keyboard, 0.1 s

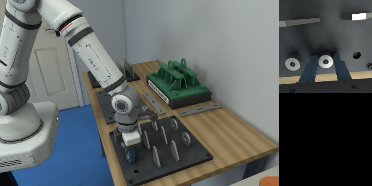R -51 512 493, 0 100 0, 35 0 -94, 33. Base. Camera 527, -2 48 88, 100 3 0

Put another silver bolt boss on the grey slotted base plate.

> r1 x33
